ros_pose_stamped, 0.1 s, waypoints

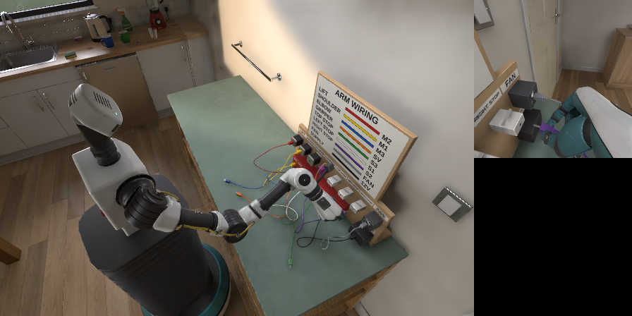R 596 -503 171, 56 -22 -80, -34 -94 3, 0, tips 17 35 124, 16 56 125, 7 45 63, -10 43 55, -22 42 51. Base. Camera 3 -695 1039, 40 57 -72, 78 -62 -6
pose: {position: {x: 0.5957, y: -0.5032, z: 0.1713}, orientation: {x: 0.935, y: -0.157, z: 0.312, w: 0.067}}
gripper: {position: 0.0005}
thumb: {thumb_x: 0.0171, thumb_y: 0.0351, thumb_z: 0.1239}
index: {index_x: 0.0160, index_y: 0.0565, index_z: 0.1251}
middle: {middle_x: 0.0067, middle_y: 0.0448, middle_z: 0.0625}
ring: {ring_x: -0.0100, ring_y: 0.0431, ring_z: 0.0555}
little: {little_x: -0.0218, little_y: 0.0419, little_z: 0.0507}
base: {forward: 0.0000, left: 0.0000, turn_left: 0.000}

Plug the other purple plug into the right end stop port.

pose: {position: {x: 0.6019, y: -0.5037, z: 0.1673}, orientation: {x: 0.934, y: -0.158, z: 0.313, w: 0.069}}
gripper: {position: 0.0000}
thumb: {thumb_x: 0.0207, thumb_y: 0.0638, thumb_z: 0.1102}
index: {index_x: 0.0219, index_y: 0.0287, index_z: 0.1103}
middle: {middle_x: 0.0066, middle_y: 0.0448, middle_z: 0.0625}
ring: {ring_x: -0.0101, ring_y: 0.0434, ring_z: 0.0553}
little: {little_x: -0.0212, little_y: 0.0410, little_z: 0.0513}
base: {forward: -0.0001, left: 0.0001, turn_left: -0.001}
